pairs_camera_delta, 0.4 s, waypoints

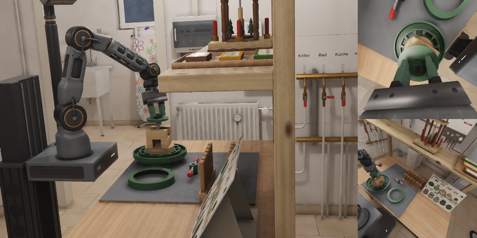R -92 -22 2026, 19 98 -3, -87 15 -47, 36. Base. Camera 657, -6 -97 -22

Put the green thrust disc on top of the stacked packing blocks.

position x=+1 y=+20 z=+6 rotation rx=+0.2 ry=+0.0 rz=-0.1 grip=-10 | base forward=+0 left=+0 turn_left=+0.0
